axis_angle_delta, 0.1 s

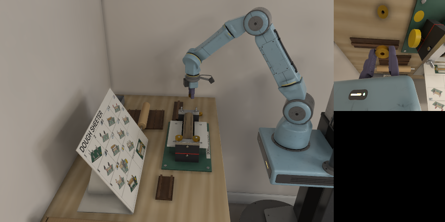R 515 -167 125, -1 -1 -100, -28 96 -1, 29. Base. Camera 521 1126 783, 8 -86 -50, -100 -9 -1

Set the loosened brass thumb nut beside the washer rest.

position: 0.3 -0.6 -4.9; rotation: 0.00 0.00 -1.00 21.3; gripper: 1.9
base: 0.0 0.0 0.0
